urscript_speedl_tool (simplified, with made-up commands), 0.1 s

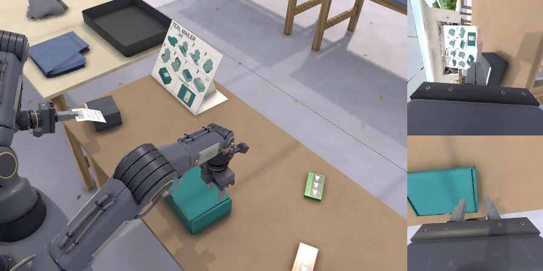R 34 930 686, 0 100 0, 57 0 -82, 40. L -482 950 1046, 84 28 46, -24 96 -14, 0. Base. Camera 1098, 0 71 70, 100 0 0

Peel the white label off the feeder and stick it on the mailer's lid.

right: speedl(in_tool([0.000, 0.000, 0.000, 0.00, 0.00, 0.00]), a=5)
right: rq_move(162)
left: speedl(in_tool([0.254, -0.057, 0.130, -0.22, -0.05, -0.01]), a=5)
left: rq_move(255)
set_base([0.000, 0.000, 0.00])
